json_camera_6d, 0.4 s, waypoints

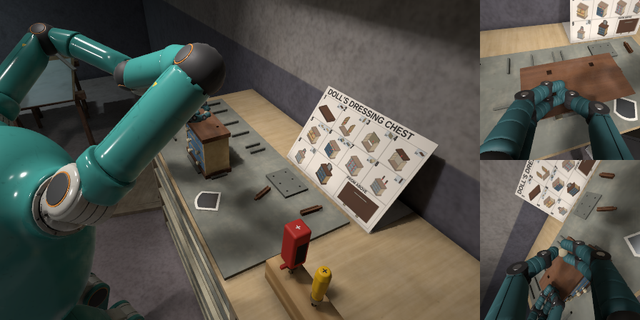R -106 -146 895, 74 28 61, -21 96 -19, 3, tips 0 -10 145, 12 9 147, -12 12 146. L -158 -159 1032, 71 47 53, 20 59 -79, 0, tips 0 3 143, 12 -1 145, -12 2 144. Base. Camera 689, 0 -80 -60
{"right": {"position": [-0.106, -0.146, 0.895], "rotation": [0.643, -0.013, -0.766, -0.206, 0.960, -0.189], "gripper": 0.003, "thumb": [0.000, -0.010, 0.145], "index": [0.012, 0.009, 0.147], "middle": [-0.012, 0.012, 0.146]}, "left": {"position": [-0.158, -0.159, 1.032], "rotation": [0.679, -0.659, -0.324, 0.195, 0.587, -0.785], "gripper": 0.000, "thumb": [0.000, 0.003, 0.143], "index": [0.012, -0.001, 0.145], "middle": [-0.012, 0.002, 0.144]}, "base": [0.000, 0.000, 0.000]}

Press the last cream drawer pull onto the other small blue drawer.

{"right": {"position": [-0.165, -0.125, 0.925], "rotation": [0.427, -0.531, -0.731, 0.216, 0.846, -0.488], "gripper": 0.000, "thumb": [0.000, -0.004, 0.142], "index": [0.012, 0.004, 0.145], "middle": [-0.012, 0.007, 0.144]}, "left": {"position": [-0.158, -0.158, 1.033], "rotation": [0.679, -0.659, -0.324, 0.195, 0.587, -0.785], "gripper": 0.000, "thumb": [0.000, -0.010, 0.136], "index": [0.012, 0.010, 0.139], "middle": [-0.012, 0.011, 0.139]}, "base": [0.000, 0.000, 0.000]}
